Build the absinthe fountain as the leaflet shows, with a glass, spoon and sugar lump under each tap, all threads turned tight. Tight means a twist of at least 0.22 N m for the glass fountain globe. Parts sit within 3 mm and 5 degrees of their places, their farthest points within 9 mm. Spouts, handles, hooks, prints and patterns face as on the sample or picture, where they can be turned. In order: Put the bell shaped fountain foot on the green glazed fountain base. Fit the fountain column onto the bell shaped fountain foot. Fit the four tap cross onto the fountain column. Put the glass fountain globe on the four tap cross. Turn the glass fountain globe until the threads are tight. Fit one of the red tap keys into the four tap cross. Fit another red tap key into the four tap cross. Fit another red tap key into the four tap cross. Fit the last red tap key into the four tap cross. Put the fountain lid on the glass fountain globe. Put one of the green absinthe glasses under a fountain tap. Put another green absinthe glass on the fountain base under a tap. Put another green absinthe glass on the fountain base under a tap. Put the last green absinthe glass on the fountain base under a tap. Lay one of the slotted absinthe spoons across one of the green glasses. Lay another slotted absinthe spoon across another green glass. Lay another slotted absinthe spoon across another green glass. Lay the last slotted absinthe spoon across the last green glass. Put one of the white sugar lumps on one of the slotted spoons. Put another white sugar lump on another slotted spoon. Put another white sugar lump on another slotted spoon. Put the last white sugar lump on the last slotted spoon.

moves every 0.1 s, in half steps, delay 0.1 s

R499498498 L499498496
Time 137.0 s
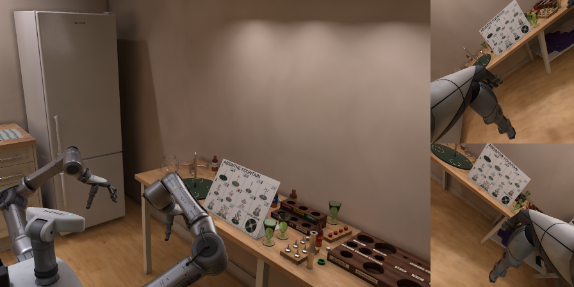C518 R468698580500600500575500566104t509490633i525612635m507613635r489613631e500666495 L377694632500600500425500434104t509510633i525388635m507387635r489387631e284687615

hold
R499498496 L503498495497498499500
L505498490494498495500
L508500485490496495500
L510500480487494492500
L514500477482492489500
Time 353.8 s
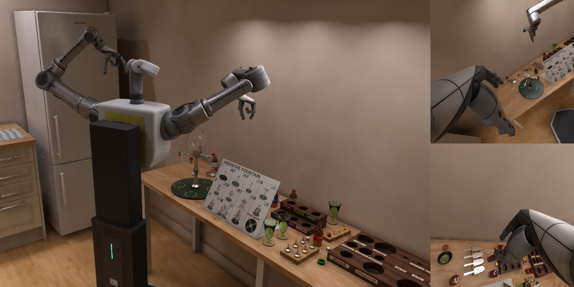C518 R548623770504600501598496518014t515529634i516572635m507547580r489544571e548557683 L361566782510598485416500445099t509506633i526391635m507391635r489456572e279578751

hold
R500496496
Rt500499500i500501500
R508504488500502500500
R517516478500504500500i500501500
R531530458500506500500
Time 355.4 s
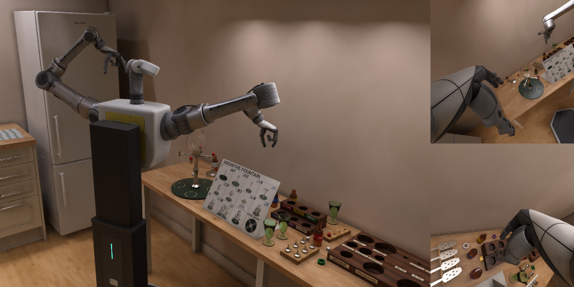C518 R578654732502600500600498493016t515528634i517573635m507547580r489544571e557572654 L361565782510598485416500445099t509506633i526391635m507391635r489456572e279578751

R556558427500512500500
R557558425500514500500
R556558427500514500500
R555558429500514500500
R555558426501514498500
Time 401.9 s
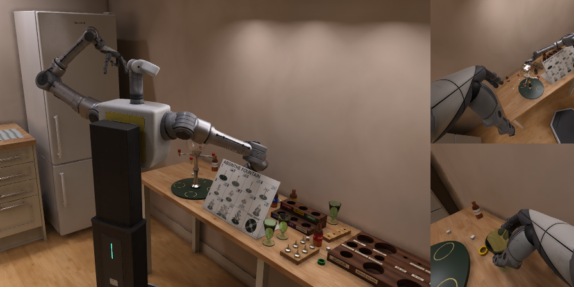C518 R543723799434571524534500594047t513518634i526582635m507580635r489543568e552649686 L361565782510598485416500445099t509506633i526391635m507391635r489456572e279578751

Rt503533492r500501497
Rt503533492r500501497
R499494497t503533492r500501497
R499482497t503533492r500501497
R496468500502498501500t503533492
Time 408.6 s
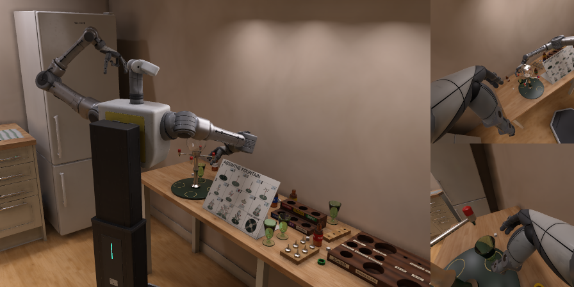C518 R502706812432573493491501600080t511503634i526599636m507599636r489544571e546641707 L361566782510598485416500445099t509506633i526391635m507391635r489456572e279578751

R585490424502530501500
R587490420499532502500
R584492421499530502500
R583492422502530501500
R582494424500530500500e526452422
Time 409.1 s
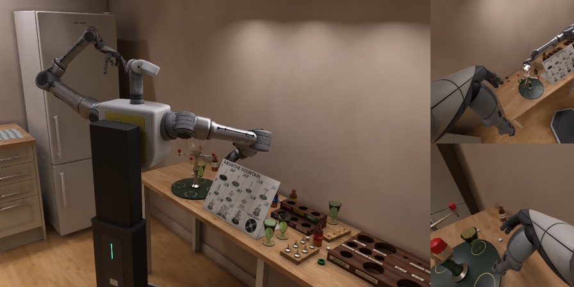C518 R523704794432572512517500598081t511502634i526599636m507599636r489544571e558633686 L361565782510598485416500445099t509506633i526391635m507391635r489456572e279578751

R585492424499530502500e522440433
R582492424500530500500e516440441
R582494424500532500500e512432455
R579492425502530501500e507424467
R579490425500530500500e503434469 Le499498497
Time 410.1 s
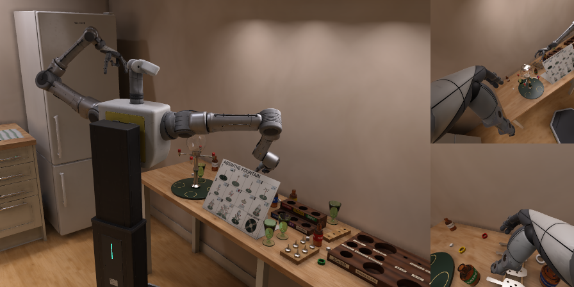C518 R572700753451571550572500569081t511502634i526599636m507599636r489544571e563600653 L361565782510598485416500445099t509506633i526391635m507391635r489456572e279578751

R581494426500530500500
R581492426500532500500
R581492426500532500500
R579496425498530499500
R581498426498530499500
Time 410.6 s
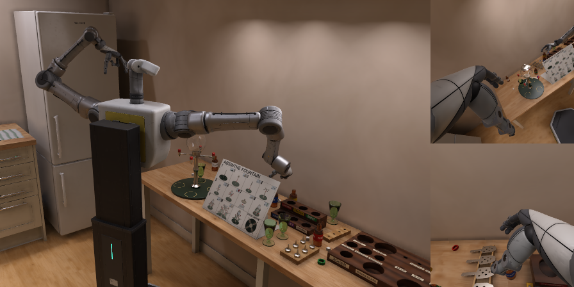C518 R593698735466571562588501548081t511502634i526599636m507599636r489544571e561597644 L361565782510598485416500445099t509506633i526391635m507391635r489456572e279578751

R580500428500532500500
R582504424501532498500
R580506428501532498500
R580510428500532500500
R580512428500532500500
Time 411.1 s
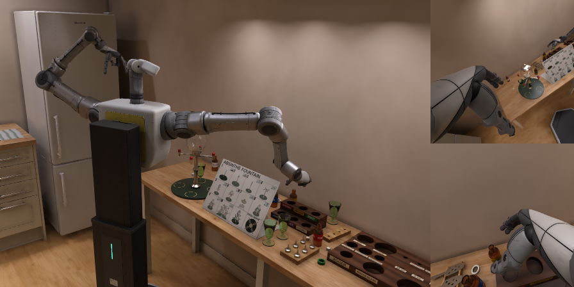C518 R617699716485571569598500520081t511502634i526599636m507599636r489544571e560596639 L361565782510598485416500445099t509506633i526391635m507391635r489456572e279578751

R580516428498532499500e505514515
R579520429498532499500
R578520431499532497500
R577520428501532498500
R578520431500532500500
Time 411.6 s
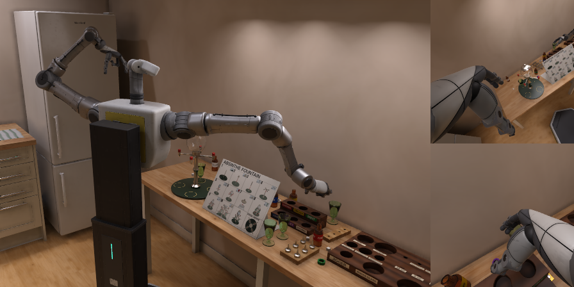C518 R639705696506571571600500491081t511502634i526599636m507599636r489544571e561601641 L362565782510598485416500445099t509506633i526391635m507391635r489456572e279578751

R573520435498530499500
R566516442498528499500
R548512459498522499500
R528508475498514499500
R513504487
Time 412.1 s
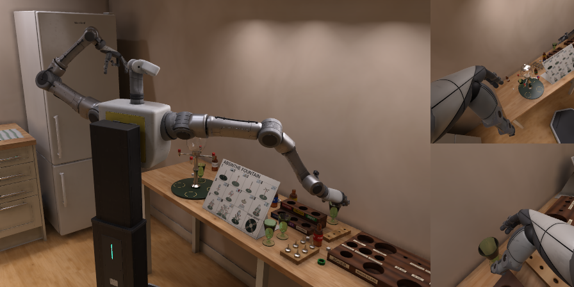C518 R657709682522571567595500468081t511502634i526599636m507599636r489544571e562611646 L362565782510598485416500445099t509506633i526391635m507391635r489456572e279578751

hold
hold
hold
hold
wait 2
R496496500
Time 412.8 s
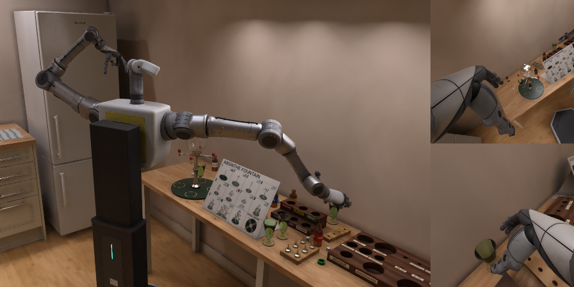C518 R659710681524571566594500467081t511502634i526599636m507599636r489544571e563613647 L362565782510598485416500445099t509506633i526391635m507391635r489456572e279578751

R494496501
hold
hold
hold
R501508510
R503520521501500498500
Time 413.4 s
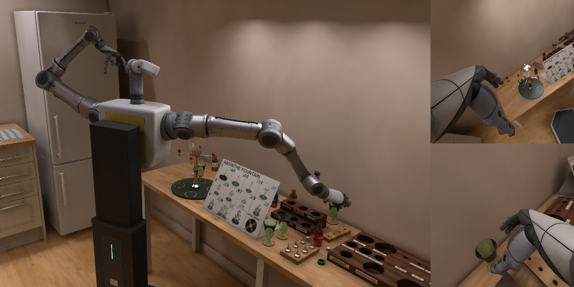C518 R658710681524571566594500467081t511502634i526599636m507599636r489544571e563612647 L362565782510598485416500445099t509506633i526391635m507391635r489456572e279578751

R507534533
R511540538
R511538538
R508532531
R505522522501502498500
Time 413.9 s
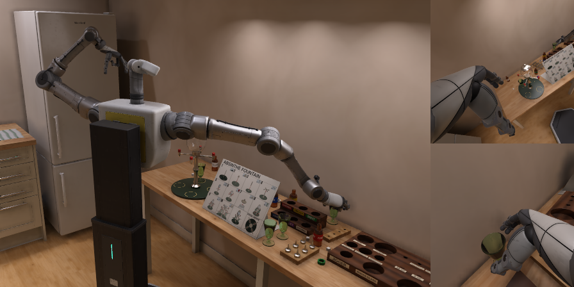C518 R661720691523571567594500467081t511502634i526599636m507599636r489544571e562627657 L362565782510598485416500445099t509506633i526391635m507391635r489456572e279578751

R503514514
R500504507
hold
R498498499
Rt500501500i500499500m500499500
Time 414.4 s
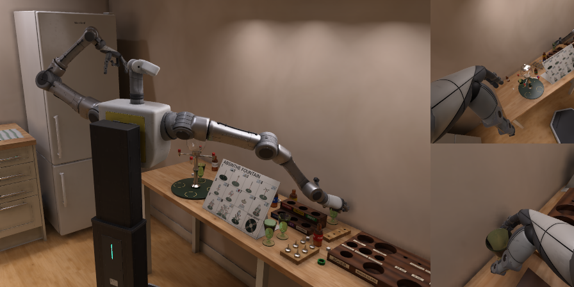C518 R662723693524570567594500466081t511502634i526599636m507599636r489544571e561631659 L362565782510598485416500445099t509506633i526391635m507391635r489456572e279578751

Rt501504500i500496500m500495500
hold
Rt501504500i500496500m500495500
Rt501504500i500496500m500495500
Rt501504500i500496500m500495500
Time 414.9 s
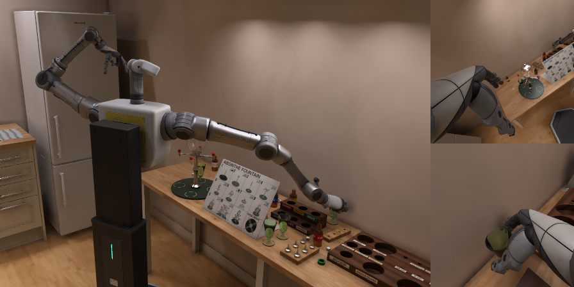C518 R662723693524570567594500466071t511507634i526595636m507593636r489544571e561631660 L362565782510598485416500445099t509506633i526391635m507391635r489456572e279578751

Rt501504500i500496500m500495500
Rt501504500i500496500m500494500
Rt501504500i500495500m500494500
Rt501504500i500495500m500494500
Rt501504500i500495500m500494499
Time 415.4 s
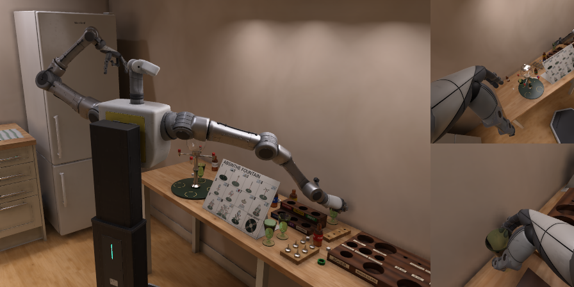C518 R662723693524570567594500466057t512513634i526588636m507584636r489544571e561631660 L362565782510598485416500445099t509506633i526391635m507391635r489456572e279578751

Rt501504500i500495500m500499499
Rt501504500i500495500
Rt500499500i500495500
Rt501510499i500495499m500494499r500500499
Rt502523496i499490498m500488497r500500497
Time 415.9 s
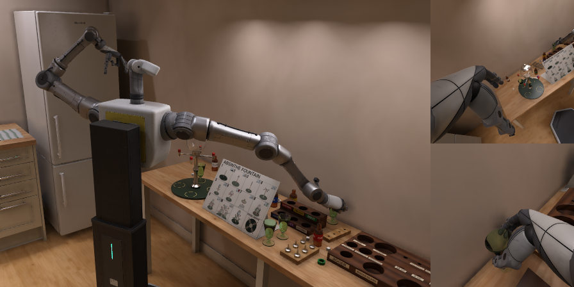C518 R662723693524570567594500466051t513515634i526582636m507583635r489544571e561631660 L362565782510598485416500445099t509506633i526391635m507391635r489456572e279578751

Rt503533492i498485497m499485496
Rt503532493r500500497
Rt503532493i498483497m499484496r500500497
Rt503532493r500500497
Rt502532492r500500497
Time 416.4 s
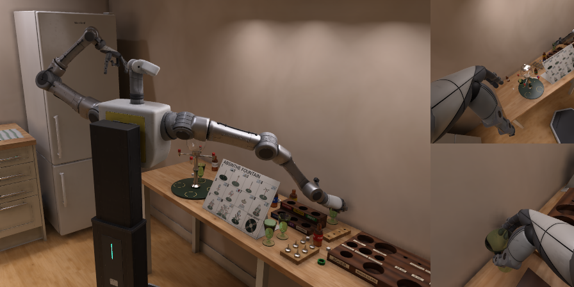C518 R662723693524570567594500466047t513518634i525581636m506580635r489544566e561631660 L362565782510598485416500445099t509506633i526391635m507391635r489456572e279578751

R498494499t502533492r500501497
R498480499t502533492r500501497
R494462501500498500500t502533492r500501497
R483446508500492500500t502533491m500485495
R467434514500484500500t502533491r500501498e508420472
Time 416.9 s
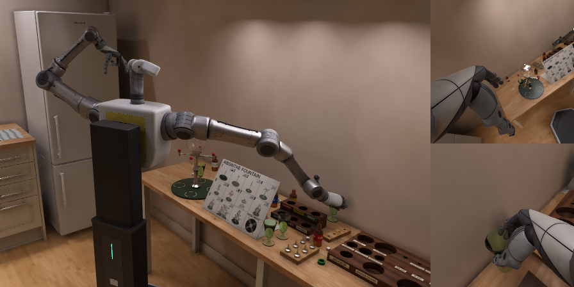C518 R662718694524570567594500467047t513518634i525581636m506580635r489545562e562626659 L362565782510598485416500445099t509506633i526391635m507391635r489456572e279578751

R452424524500474500500t502533491
R440418530500468500500t502532492r500501499
R435416534502464501500t502532492
R433416538502462501500t502532492
R429420540500462500500t502532492
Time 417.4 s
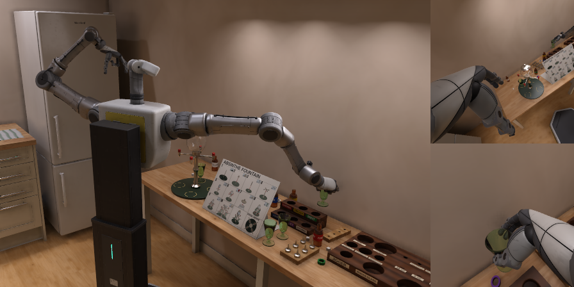C518 R648699701506571571600500492047t513518634i525581636m506580635r489546560e562605646 L362565782510598485416500445099t509506633i526391635m507391635r489456572e279578751

R425424542500462500500t502532492
R420434546502462501500t501532492
R417442549502462501500t501532491
R410454552502460501500t501532491
R406466554502460501500t501532492
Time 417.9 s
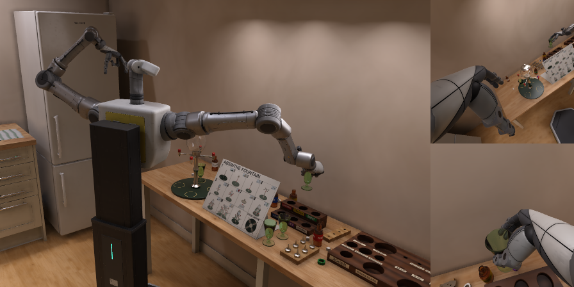C518 R627682713482571568597500526047t513518634i525581636m506580635r489546560e557592632 L362565782510598485416500445099t509506633i526391635m507391635r489456572e279578751

R403478554502462501500t501532492
R403486554502464501500t501532492
R402490556502464501500t501532492
R402494556502464501500t501532492
R403498554502464501500t501532492
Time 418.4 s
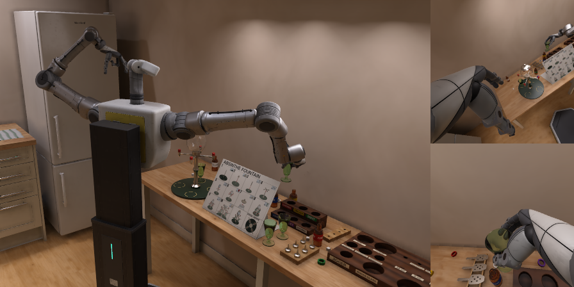C518 R601678728460571558582500557047t513518634i525581636m506580635r489546560e556590630 L362565782510598485416500445099t509506633i526391635m507391635r489456572e279578751

R403498554502464501500t501532492
R402498556502464501500t501532492e512512529
R403498554502464501500t500532492e513512535
R402498556502464501500t500532492e515514540
R405498556500464500500t500532492e514514545
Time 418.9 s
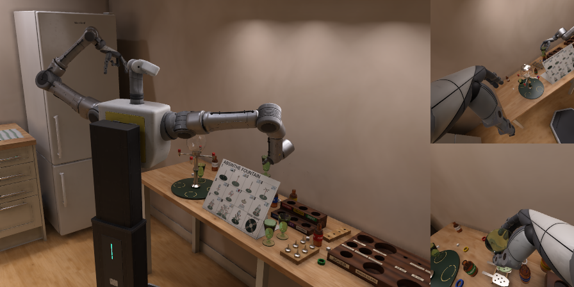C518 R575678742443571542560500580047t513518634i525581636m506580635r489546560e558592635 L362565782510598485416500445099t509506633i526391635m507391635r489456572e279578751

R404498557500464500500t500532492e514514552
R405500556500464500500t500532492e514516559
R405504556500464500500t500532492e513514568
R406512554502464501500t500532492
R406522554502464501500t500532492
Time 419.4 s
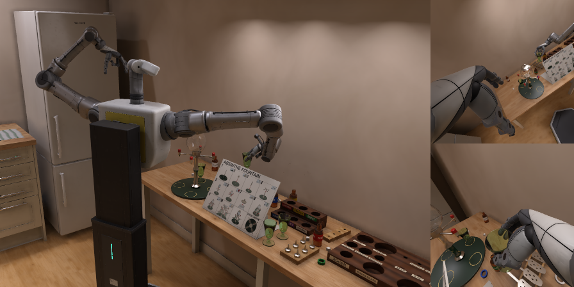C518 R546680758432571519527500596047t513518634i525581636m506580635r489546560e563597653 L361565782510598485416500445099t509506633i526391635m507391635r489456572e279578751

R409530553500464500500t500532492
R413540551500462500500t500532492
R419550548500464500500t500532492
R423558546500466500500t500532492
R425564542500466500500t499532492
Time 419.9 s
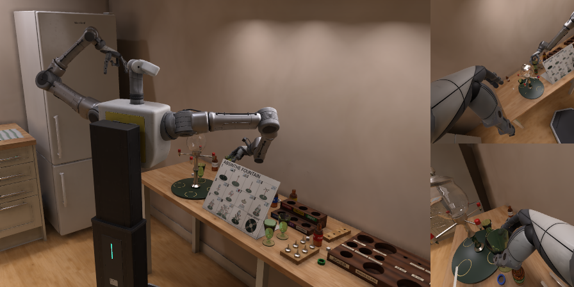C518 R523692772429571495492500600047t513518634i525581636m506580635r489546560e562607679 L361565782510598485416500445099t509506633i526391635m507391635r489456572e279578751

R429570540500466500500t499532492
R433574538500466500500t499532492
R437568536503470499500t499532492
R445560531503474499500t499532492
R460542522500480500500t499532492
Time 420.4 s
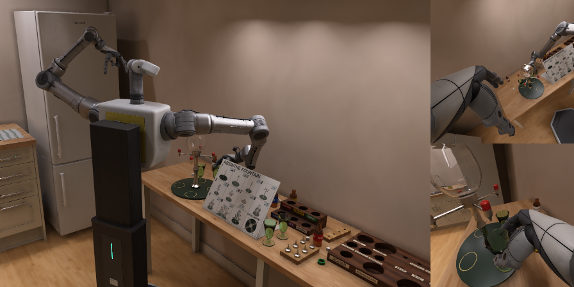C518 R506712781434570474463499593047t513518634i525581636m506580635r489546560e553624705 L361565782510598485416500445099t509506633i526391635m507391635r489456572e279578751

R474526512500488500500t499532492
R488510504501494498500t499532492
Rt499532492
Rt499532492
Rt499532492
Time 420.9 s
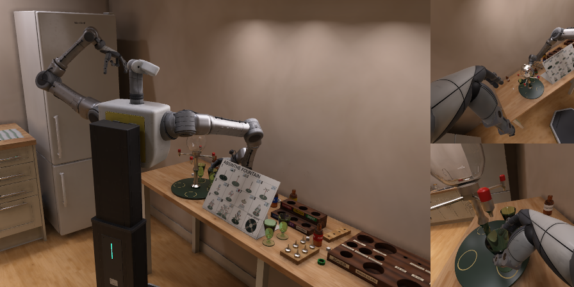C518 R502716783436571470457499590047t513518634i525581636m506580635r489546560e549627710 L361565782510598485416500445099t509506633i526391635m507391635r489456572e279578751

R501498498t498532492m501485495
Rt498532492
Rt498532492
Rt498532492m499485495
R500498496t498532492
R503498495t498532492
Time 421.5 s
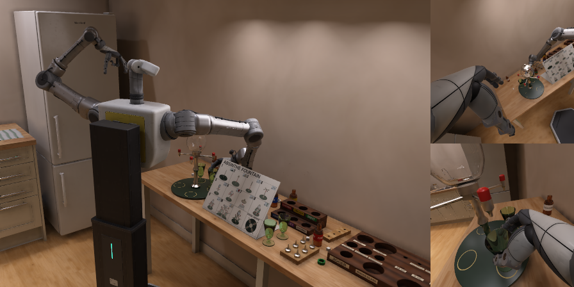C518 R502716783436571470457500590047t513518634i526581636m507580635r489546560e549627710 L361565782510598485416500445099t509506633i526391635m507391635r489456572e279578751

R502498497t498532492
Rt498532492
Rt498532492
Rt498532492
R499502497t498532492
R499510497499500497500t498532492
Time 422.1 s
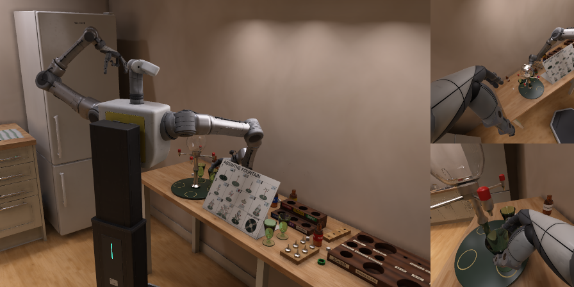C518 R503716783436571470457500590047t513518634i526581636m507580635r489546560e549628710 L361565782510598485416500445099t509506633i526391635m507391635r489456572e279578751

R501514498t498532492
R501514498501500498500t498532492
R499510497t498532492
Rt498532492
Rt498532492
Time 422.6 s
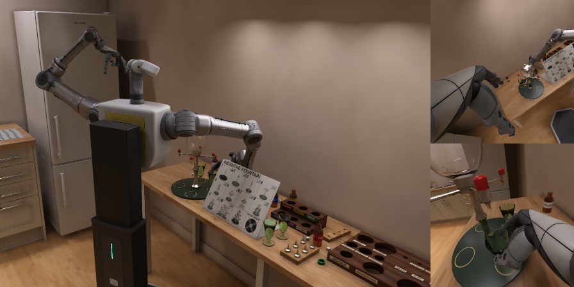C518 R503720783437572470457500590047t513518634i526581636m507580635r489546560e548630710 L361565782510598485416500445099t509506633i526391635m507391635r489456572e279578751

Rt498532492
Rt498532492
Rt498532492
Rt498532492
Rt498517497i499492499m500492498
Rt500499500i500499500m500499500
Ri500501500m500501500
hold
Rt500501500i500501500m500501500
Rt500500499i500501500m500501500
Rt499497500i500505500m500505500r500500501
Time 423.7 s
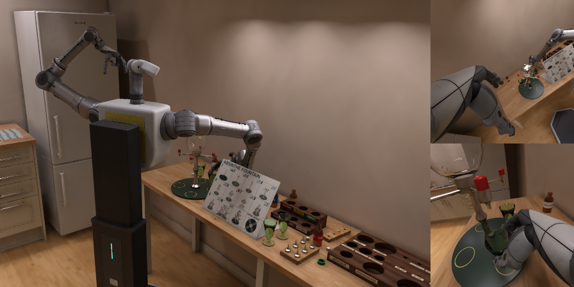C518 R503719783437572470457500590052t513515634i526583636m507582635r489546560e548630710 L361565782510598485416500445099t509506633i526391635m507391635r489456572e279578751

Rt499494500i500508500m500508500r500498505
Rt499493500i500509500m500510500r500499506
Rt499496500r500499506
Rt500499500r500499506
hold
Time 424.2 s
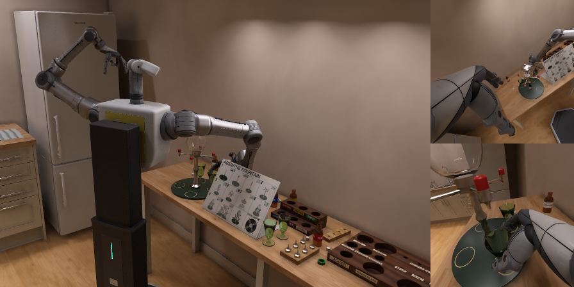C518 R503719783437572470457500590069t512508634i526593636m507593635r489544568e548630710 L361565782510598485416500445099t509506633i526391635m507391635r489456572e279578751

Rr500499503
hold
hold
R509490501
R520478506
R530464512
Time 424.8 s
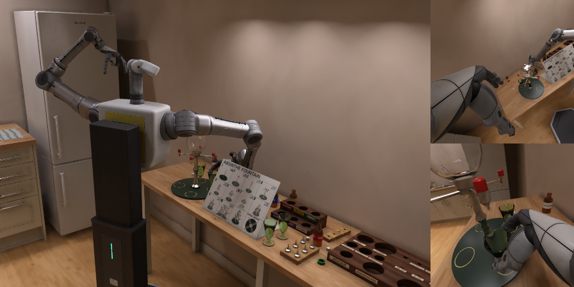C518 R504718783437572470457500590069t512508634i526593636m507593635r489543571e548629710 L361565782510598485416500445099t509506633i526391635m507391635r489456572e279578751

R537454517
R538446515
R534438514
R525428509e504450505
R516414505
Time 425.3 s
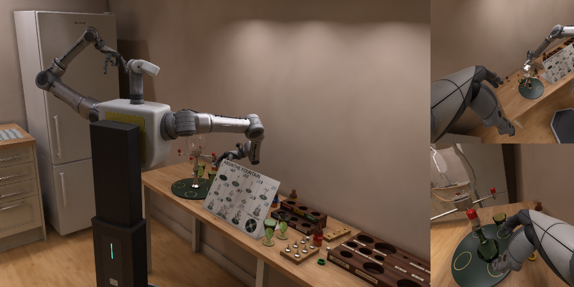C518 R514702788437572470457500590069t512508634i526593636m507593635r489543571e550618711 L361565782510598485416500445099t509506633i526391635m507391635r489456572e279578751

R506404502
R501402498
R499402497
R499402497
R501412498
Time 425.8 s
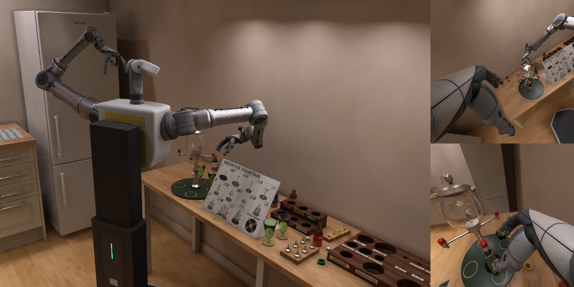C518 R514679789437572470457500590069t512508634i526593636m507593635r489543571e553603708 L361565782510598485416500445099t509506633i526391635m507391635r489456572e279578751

R501424498
R499444497
R499464497
R499484497
hold
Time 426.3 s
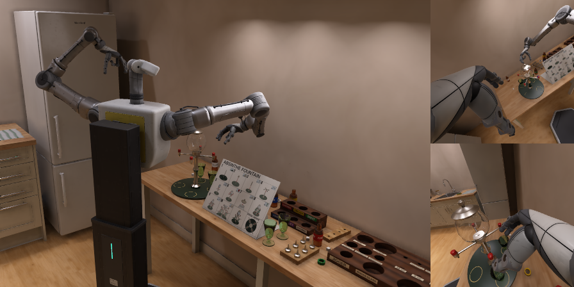C518 R514663789437572470457500590069t512508634i526593636m507593635r489543571e553592704 L361565782510598485416500445099t509506633i526391635m507391635r489456572e279578751

R501498498
hold
hold
hold
B499502496
B495507485
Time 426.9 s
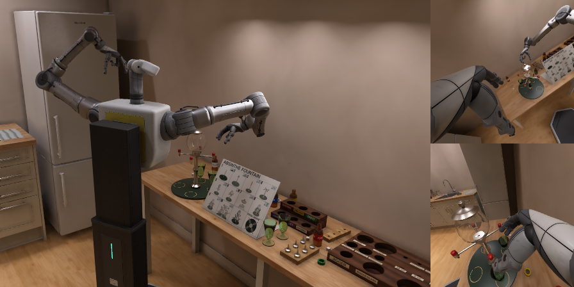C518 R515663789437572470457500590069t512508634i526593636m507593635r489543571e553592704 L361565782510598485416500445099t509506633i526391635m507391635r489456572e279578751

B489515470
B484523455
B481529443
B478533436
R496498500 B477535431
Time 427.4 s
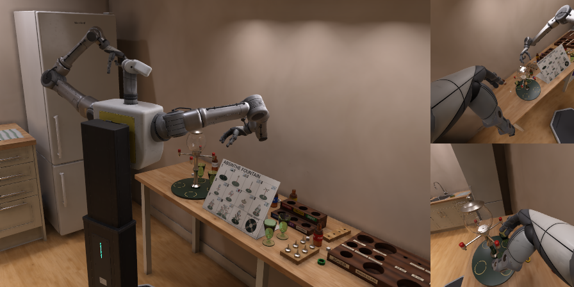C518 R519663768433572480471500596069t512508634i526593636m507593635r489543571e542592675 L366565785507598484409500459099t509506633i526391635m507391635r489456572e280578771

B477535430
B479532435
B481528443
B485523455
B489516468
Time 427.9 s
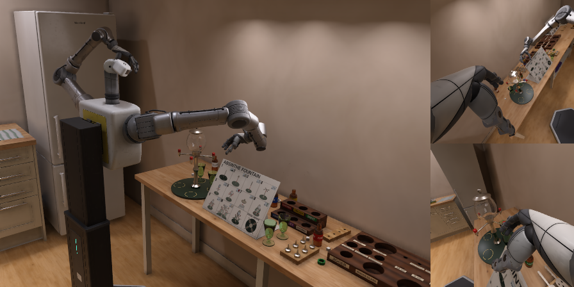C518 R519663737430572497495500600069t512508634i526593636m507593635r489543571e520592642 L374565790503598482402500482099t509506633i526391635m507391635r489456572e287578794

B495508484
hold
hold
hold
hold
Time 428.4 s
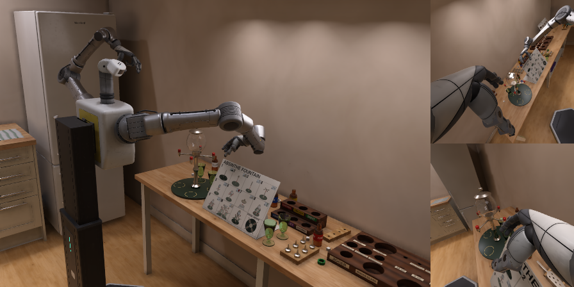C518 R518663732430572500499500600069t512508634i526593636m507593635r489543571e517592639 L377566791502598482401500486099t509506633i526391635m507391635r489456572e288578797

hold
hold
hold
hold
hold
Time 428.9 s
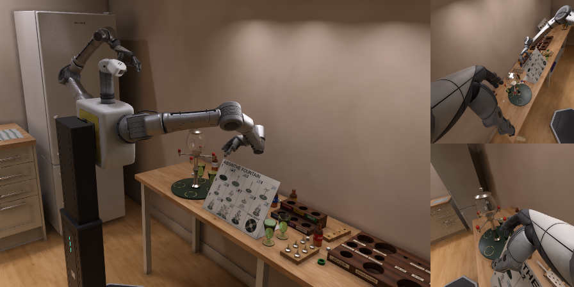C518 R518663732430572499499500600069t512508634i526593636m507593635r489543571e517592638 L376565791503598482401500486099t509506633i526391635m507391635r489456572e288578797

hold
E512510
E535529
E558550
E567557
